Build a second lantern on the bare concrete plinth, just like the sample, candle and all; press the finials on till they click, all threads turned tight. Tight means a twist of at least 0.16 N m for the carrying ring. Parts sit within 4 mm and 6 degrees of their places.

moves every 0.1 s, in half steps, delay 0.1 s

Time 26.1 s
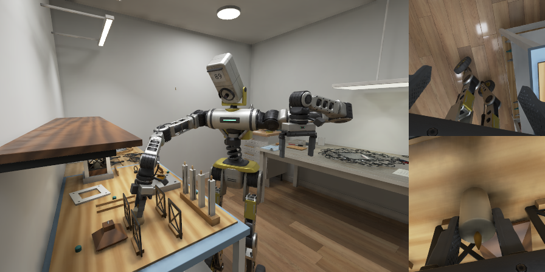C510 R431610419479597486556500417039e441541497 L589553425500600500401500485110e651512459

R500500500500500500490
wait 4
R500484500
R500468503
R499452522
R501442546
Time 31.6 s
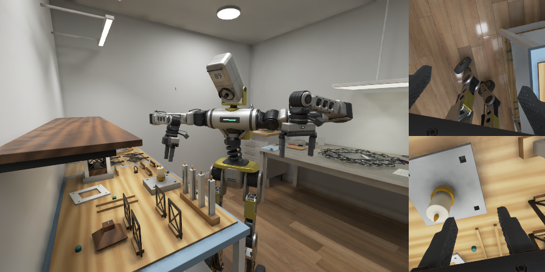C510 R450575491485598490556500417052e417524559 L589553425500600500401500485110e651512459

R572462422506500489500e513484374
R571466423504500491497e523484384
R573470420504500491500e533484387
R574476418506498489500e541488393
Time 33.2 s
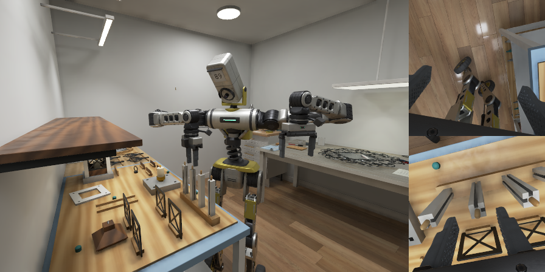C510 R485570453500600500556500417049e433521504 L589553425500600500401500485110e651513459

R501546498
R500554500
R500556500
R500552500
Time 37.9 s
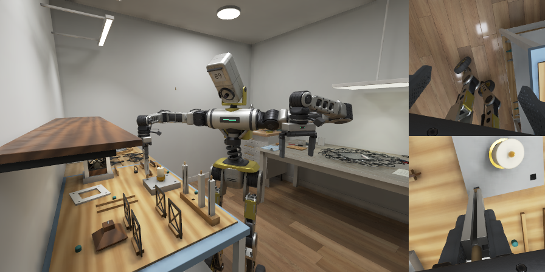C510 R412579510500600500556500417022e423523581 L589553425500600500401500485110e651513459

R500530500
R500530500
R500526500
R500520500
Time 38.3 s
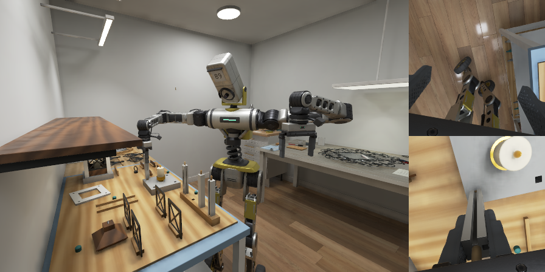C510 R412585510500600500556500417022e423523581 L589553425500600500401500485110e651513459

R500510500
hold
hold
R500502500500500500521
hold
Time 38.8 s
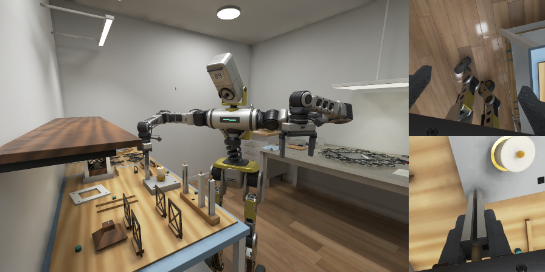C510 R412587510500600500556500417022e423523581 L589553425500600500401500485110e651513459

hold
hold
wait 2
R498482499
R498462499
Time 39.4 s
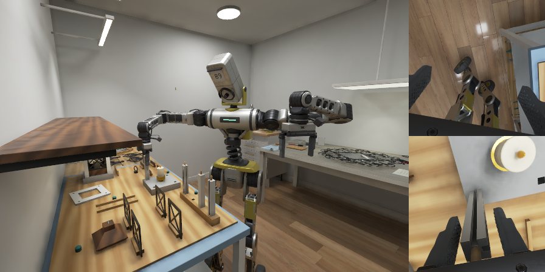C510 R412587510500600500556500417043e423524581 L589553425500600500401500485110e651513459

R500438500
R503420500
R512420491
R524430478
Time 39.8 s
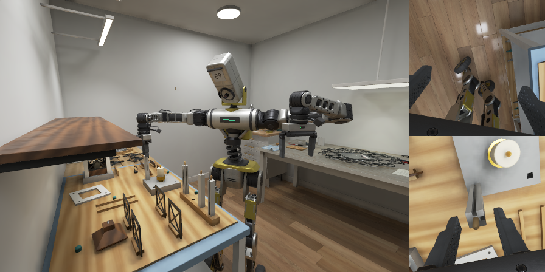C510 R412572510500600500556500417043e423523581 L589553425500600500401500485110e651513459

R549448452
R574464428
R588476417e476490406 Le500502500
R590482415500500500503e482484398
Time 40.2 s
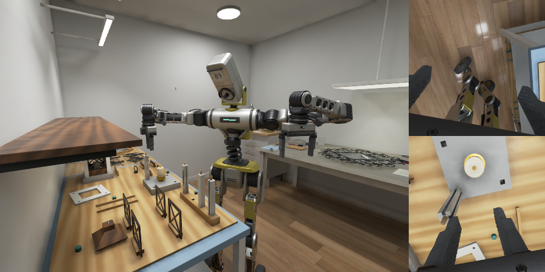C510 R425562498500600500556500417043e419523571 L589553425500600500401500485110e651513459

R587488418e490484394
R586494420
R587498418
R588500417
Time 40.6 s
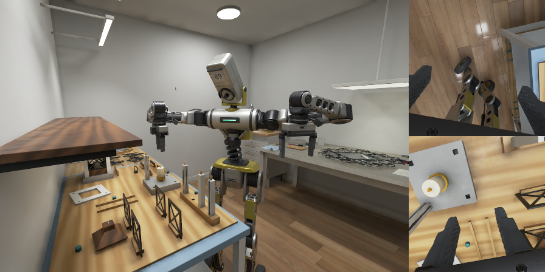C510 R444559480500600500556501417046e417519547 L589553425500600500401500485110e651513459

R588500417
R590500418
R590502418
R587502418498500499503e555484401
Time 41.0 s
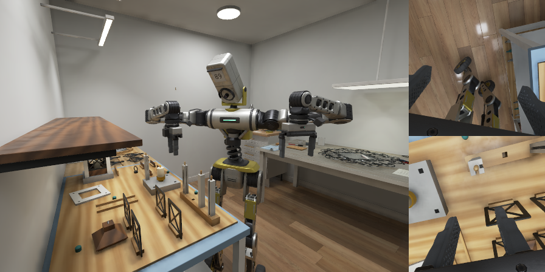C510 R464560461500600501556501417046e422518522 L589553425500600500401500485110e651513459

R587500418e563486407 Le502498501
R587500418
R587506418
R587512418
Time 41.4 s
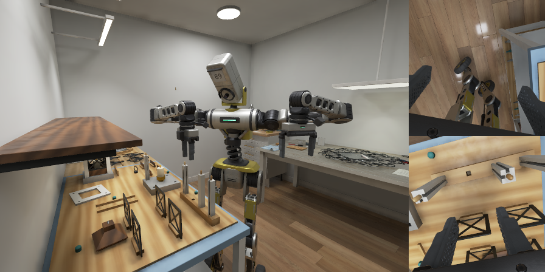C510 R483560443500600501556500417049e436516501 L589553425500600500401500485110e651513459

R586516417
R582520422
R563526440
R541530459
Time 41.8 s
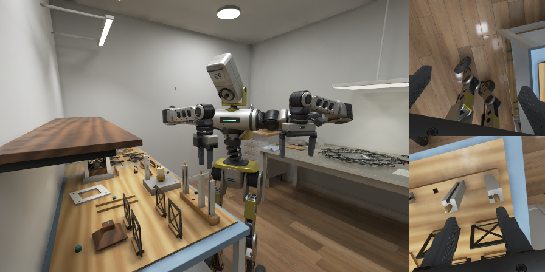C510 R502564426500600501556501417049e457516485 L589553425500600500401500485110e651513459

R519528479
R503524492
R498514499
R498504499
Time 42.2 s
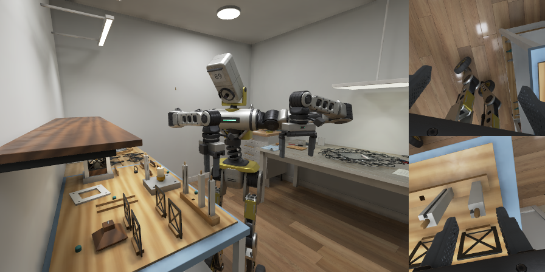C510 R506570422500600500556500417049e464519481 L589553425500600500401500485110e651513459

hold
hold
R500514500
R500530500
R500546500
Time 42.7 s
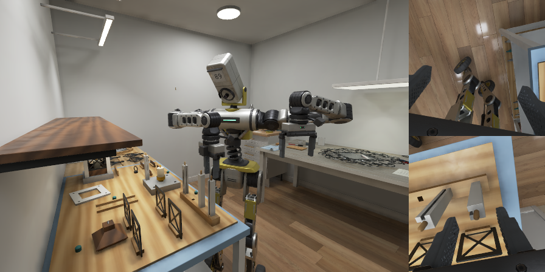C510 R506572422500600500556500417049e464520481 L589553425500600500401500485110e651513459

R500554500
R500558500
R500554500
R500540500
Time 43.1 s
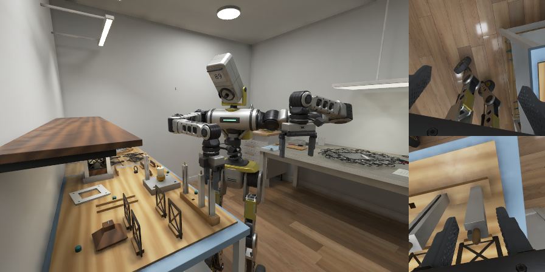C510 R506583422500600500556500417049e464526481 L589553425500600500401500485110e651513459

R500526500
hold
R500504500
hold
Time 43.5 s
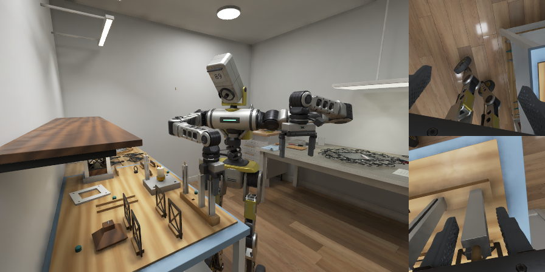C510 R506588422500600500556500417049e464529481 L589553425500600500401500485110e651513459

R500500500500500500460
R500500500500500500460
R500500500500500500463
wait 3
R500482500
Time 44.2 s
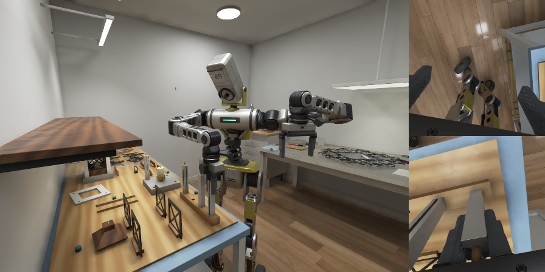C510 R506588422500600500556500417022e464529481 L589553425500600500401500485110e651513459

R500462500
R500440503
R502430514
R504444548
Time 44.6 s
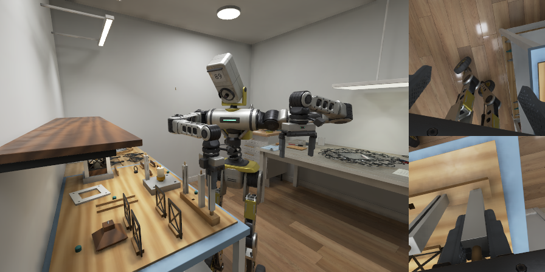C510 R506581422500600500556500417022e464525481 L589553425500600500401500485110e651513459

R507466583
R498482609
R486490620
R473494615
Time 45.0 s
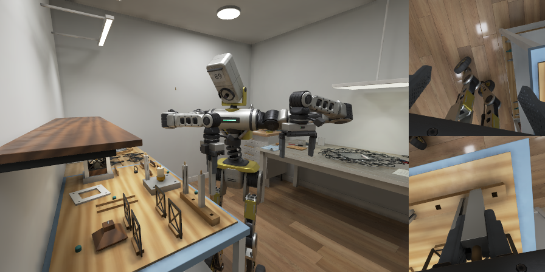C510 R506572438500600499556499417022e452521487 L589553425500600500401500485110e651513459

R459498604
R447500600
R439502604
R435502606
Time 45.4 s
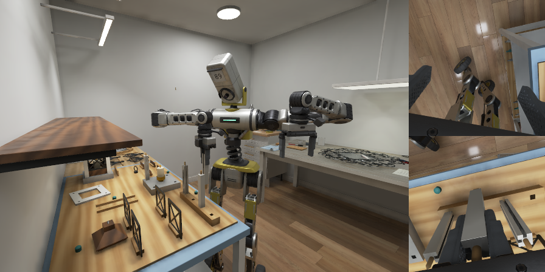C510 R498571462500600499556499417022e436521500 L589553425500600500401500485110e651513459

R434502603
R433500595
R428500588
R415502579
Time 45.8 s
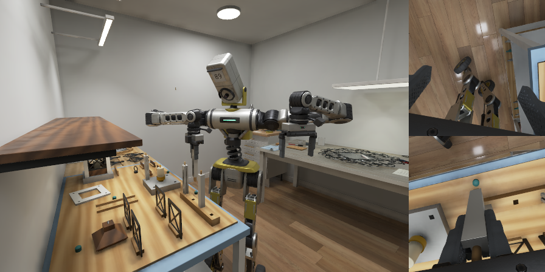C510 R484571484500600499556499417022e422522522 L589553425500600500401500485110e651513459

R402502569
R403502552
R415502536
R440512520
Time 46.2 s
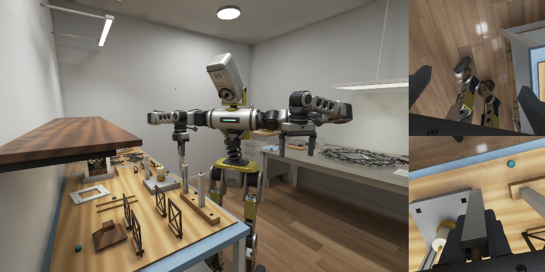C510 R464571499501600499556499417022e417523553 L589553425500600500401500485110e651513459

R466522512
R486526505
R497522500
R500512500
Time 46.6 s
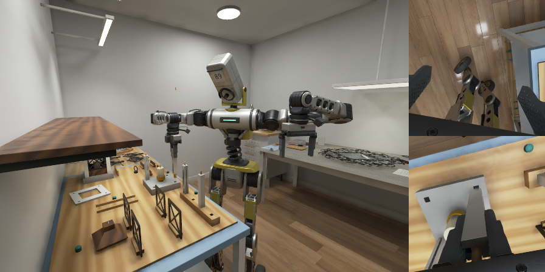C510 R455575502500600500556500417022e418524564 L589553425500600500401500485110e651513459

R500504500
hold
hold
R500508500
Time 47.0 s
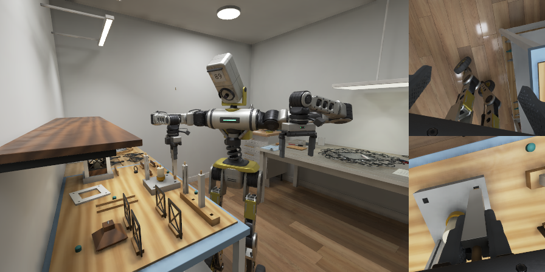C510 R455577502500600500556500417022e418525564 L589553425500600500401500485110e651513459

R498516499
R498522499
R500528500
R500530500
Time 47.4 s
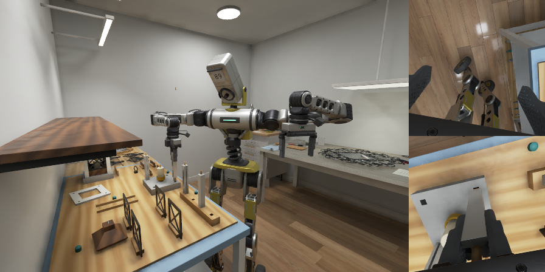C510 R455581502500600500556500417022e418525564 L589553425500600500401500485110e651513459

R500530500500500500500
R500526500
R500520500
R500510500
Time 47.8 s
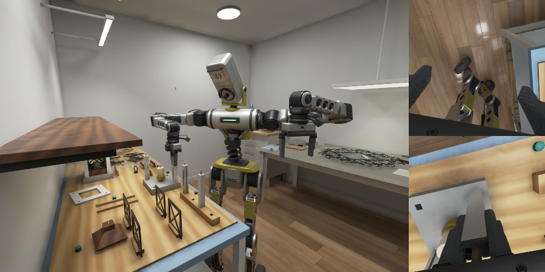C510 R455587502501600500556500417022e418527564 L589553425500600500401500485110e651513459

hold
hold
R500500500
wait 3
R500500500500500500521
hold
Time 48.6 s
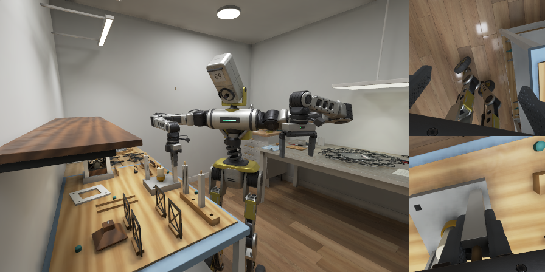C510 R455587502500600500556500417022e418527563 L589553425500600500401500485110e651513459

hold
hold
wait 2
R500488500
R500470500
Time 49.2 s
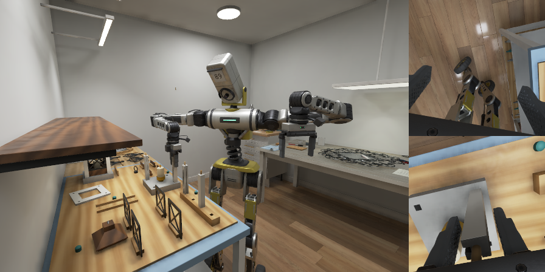C510 R455587502501600500556500417043e418527563 L589553425500600500401500485110e651513459

R500446500
R498428499
R502424494
R509430484
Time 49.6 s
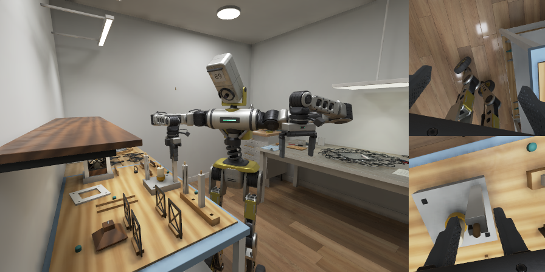C510 R455576502500600500556500417043e418525564 L589553425500600500401500485110e651513459

R527446458
R543462430500500500503
R553472414e506484374
R556478410e518482373
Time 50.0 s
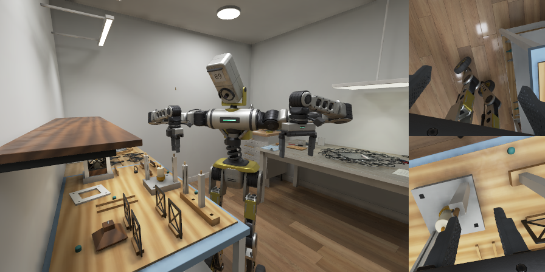C510 R460564493500600500556500417046e417522549 L589553425500600500401500485110e651513459

R559484409e528484381
R561488406e539486386
R561494403
R561504403500500500503
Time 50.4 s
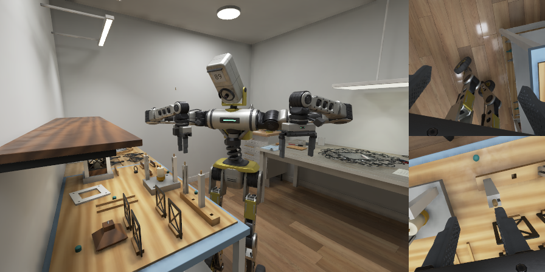C510 R473560473500600500556500417046e422519522 L589553425500600500401500485110e651513459

R560510405
R557516408
R555518411
R550520417
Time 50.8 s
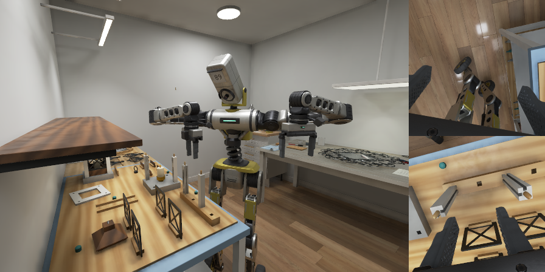C510 R486561452500600501556501417049e435518501 L589553425500600500401500485110e651514459

R537526438497500500500
R522532461
R509528482
R502522494
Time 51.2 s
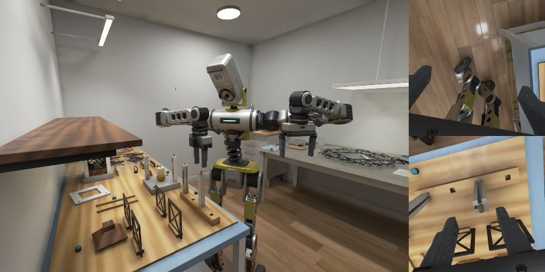C510 R495567438500600501556501417049e446520491 L589553425500600500401500485110e651514459

R500512500
hold
hold
hold
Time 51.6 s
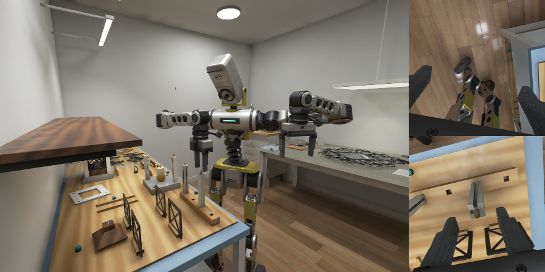C510 R495570438500600500556500417049e447521490 L589553425500600500401500485110e651514459

R500516500
R500532500
R500546500
R498554499
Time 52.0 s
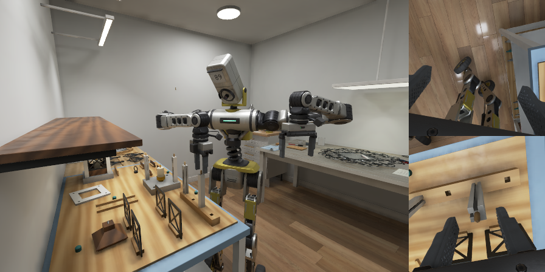C510 R495573438500600500556500417049e446523491 L589553425500600500401500485110e651514459

R500558500
R500552500
R500540500
R500526500
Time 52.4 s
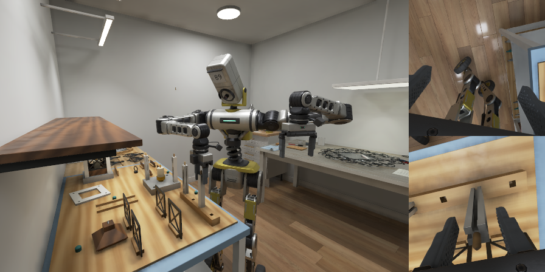C510 R495585438500600500556500417049e446529491 L589553425500600500401500485110e651514459

R500512500
hold
R500500500
R500500500500500500460
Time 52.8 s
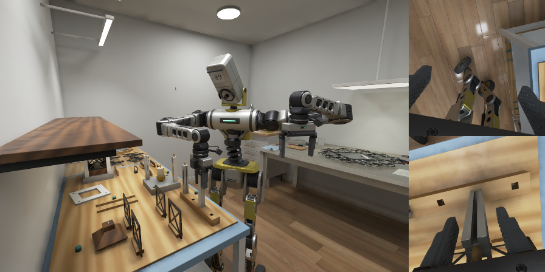C510 R495588438500600500556500417049e447531491 L589553425500600500401500485110e651514459

R500500500500500500460
R500500500500500500466
hold
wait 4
R500484500
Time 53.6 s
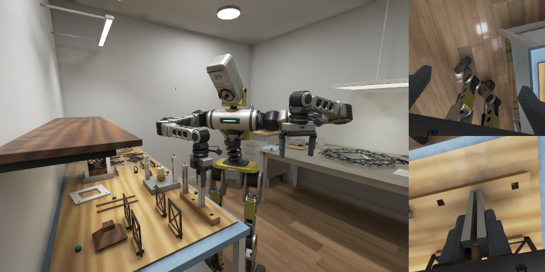C510 R495588438500600500556500417022e447531491 L589553425500600500401500485110e651514459

R500466500
R500444500
R500424500
R500408500
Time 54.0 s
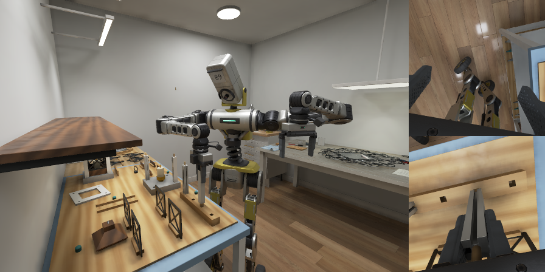C510 R495581438500600500556500417022e446527491 L589553425500600500401500485110e651514459

R501402498
R501398498
R500400500
R500414500e512438504
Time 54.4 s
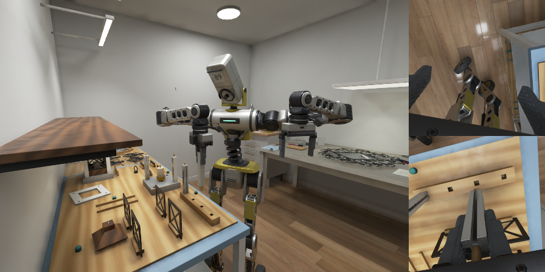C510 R495560437500600500556500417022e447517490 L589553425500600500401500485110e651514459

R500432500e511442506
R500454500e508460506
R500474500e506472505 L500500500
R500488500e503488502
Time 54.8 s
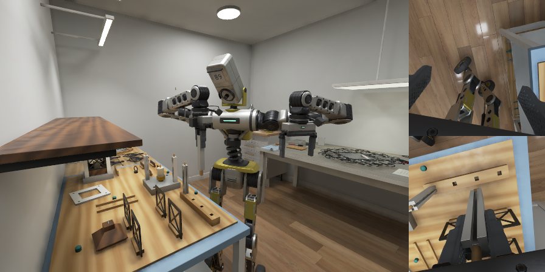C510 R495545438500600500556500417022e450505491 L589553425500600500401500485110e651513459

hold
hold
B500500499
B500500492
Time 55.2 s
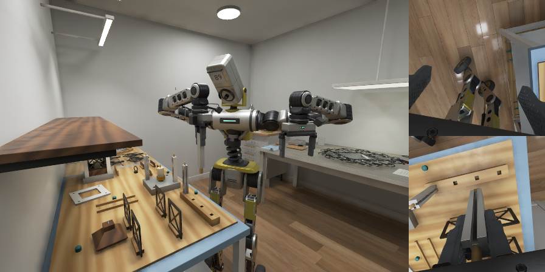C510 R495543438500600500556500417022e450504492 L589553425500600500401500485110e651514459

B500500480
R497500500 B500500465
L497500500 B500500452
B500500442
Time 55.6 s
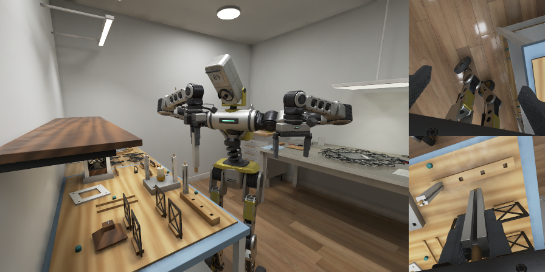C510 R488543442500600500549500413022e448504497 L580553422500600500400500493110e646514453

R499500502 L497500500 B500500434
B500500429
B500500428
B500500430
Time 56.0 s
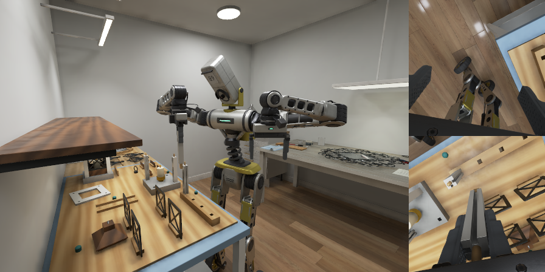C510 R469543456500600500531500405022e441504518 L556553418500600500401500514110e627513435

R500500500 B500500434
B500500442
B500500453
R501500498 B500500465
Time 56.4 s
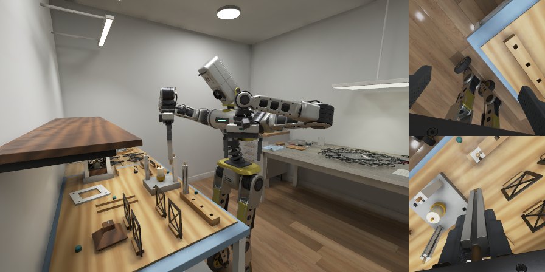C510 R455543472500600500512500401022e440504539 L533553418501600500405501532110e605513420

L503500500 B500500479
hold
R502500497 L504500498
hold
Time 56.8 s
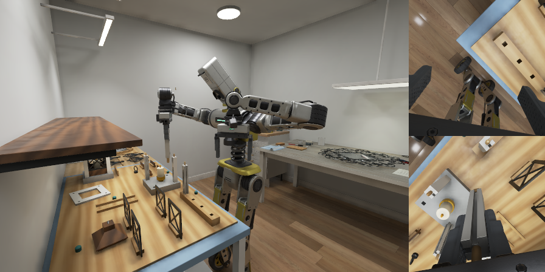C510 R452543477500600500507500400022e440504547 L527553419501600500407501537110e597513417

hold
hold
R490512503500494500500
R480526507500486500500
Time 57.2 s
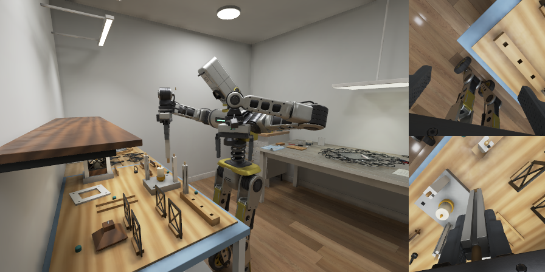C510 R452544477500600500507500400022e440504546 L527553419500600500407500537110e597514417

R462548514500474500500
R444566520500464500500
R435578523500458500500
R433578522500456500500
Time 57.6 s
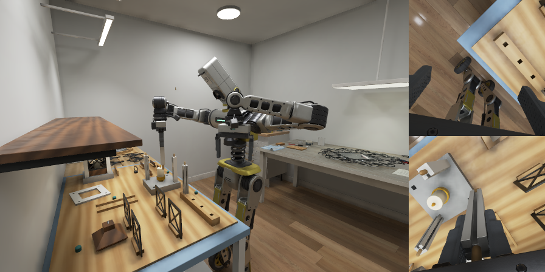C510 R442555480500600500529500404022e437510550 L527553419500600500407500537110e597514417

R443572519500462500500
R454560515499468502500
R470548510499478502500
R484540505500490500500
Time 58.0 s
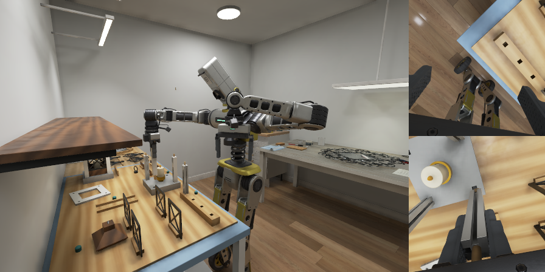C510 R431570484500600500554500416022e434519556 L527553419500600500407500537110e597514417

R493532502
R499522502
R502512501
hold
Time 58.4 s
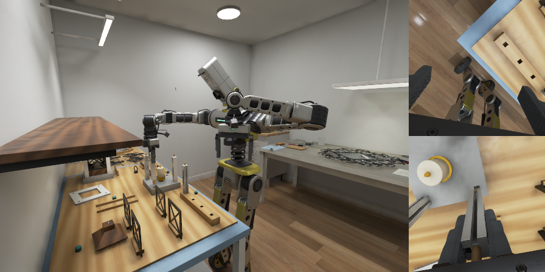C510 R429577485500600500556500417022e433522557 L527553419500600500407500537110e597514417

hold
hold
R500506500
R500516497500498500500
R500524497
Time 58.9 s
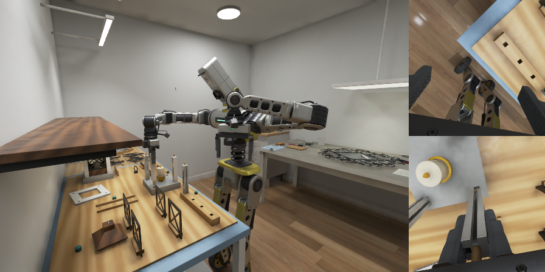C510 R429578485500600500556500417022e433523557 L527553419500600500407500537110e597514417

R500528500
R500530500
R500532500
R500526500
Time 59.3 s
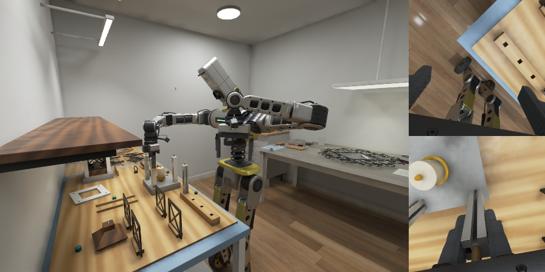C510 R429584484500600500556500417022e433526556 L527553419500600500407500537110e597514417

R500520500
R500510500
hold
hold
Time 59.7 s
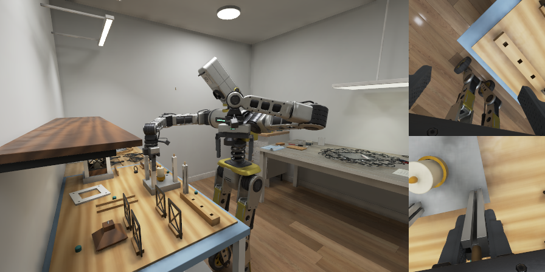C510 R429587484500600500556500417022e433528556 L527553419500600500407500537110e597514417

R500500500
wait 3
R500500500500500500520
hold
hold
